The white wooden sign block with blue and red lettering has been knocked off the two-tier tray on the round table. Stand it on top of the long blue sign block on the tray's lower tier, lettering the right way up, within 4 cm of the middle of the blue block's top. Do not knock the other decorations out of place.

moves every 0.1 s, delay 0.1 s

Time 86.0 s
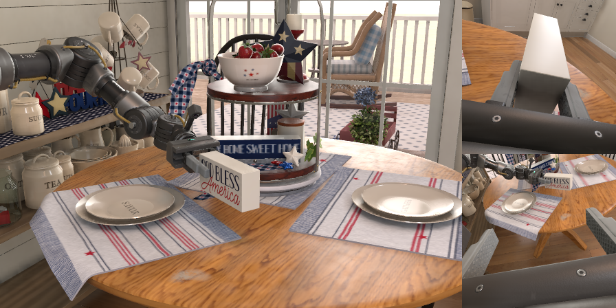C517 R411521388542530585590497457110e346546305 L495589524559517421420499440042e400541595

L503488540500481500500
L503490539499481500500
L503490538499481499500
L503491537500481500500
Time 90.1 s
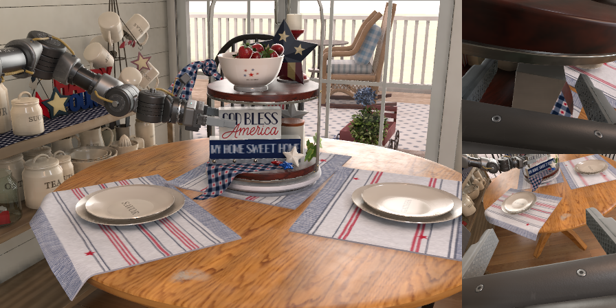C517 R411521388542530585590497457110e346546305 L503580596598518503503500400100e380538602

hold
L499500498500499500500
L493500491500496500500
L484499485500492500500
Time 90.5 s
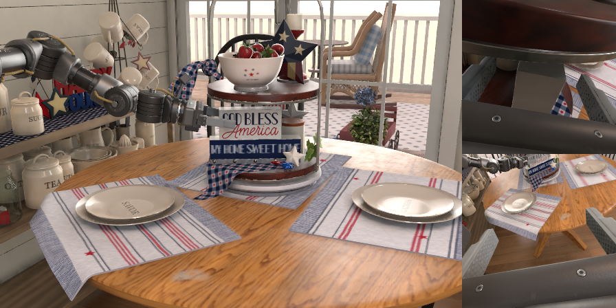C517 R411521388542530585590497457110e346546305 L503580596598517504504500400100e380538602

L471498483500490500500
L462497483500491501500e475498504
L461496479500493502500e475498503
L466495475500496503500e478499502
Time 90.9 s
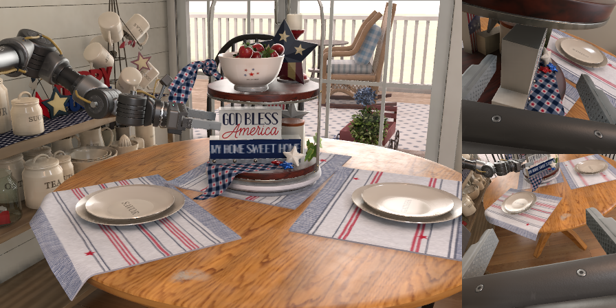C517 R411521388542530585590497457110e346546305 L488579587597519518518500402100e370537603

L473496476500498503500
L481497481499498503500
L490498489
hold
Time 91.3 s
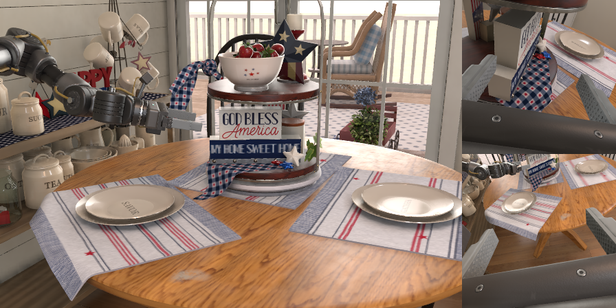C517 R411521388542530585590497457110e346546305 L480578580595523520521500402100e366536603

L500500500
hold
hold
hold
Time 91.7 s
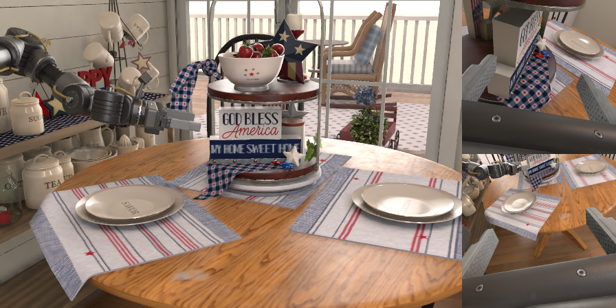C517 R411521388542530585590497457110e346546305 L480578579595523520521500402100e366536603

hold
hold
hold
hold
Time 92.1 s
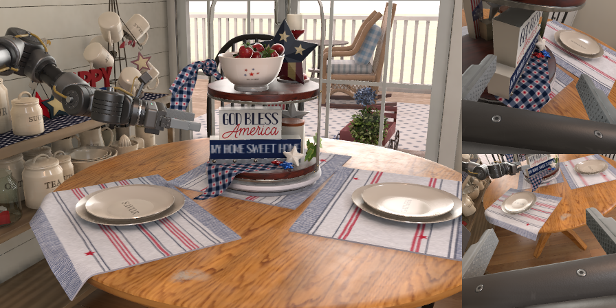C517 R411521388542530585590497457110e346546305 L480578579595523520521500402100e366536603

hold
hold
hold
hold
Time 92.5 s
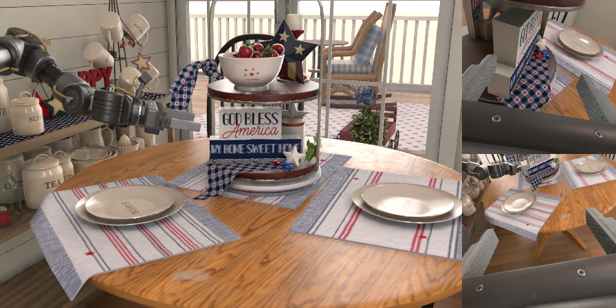C517 R411521388542530585590497457110e346546305 L480578579595523520521500402100e366536603

done
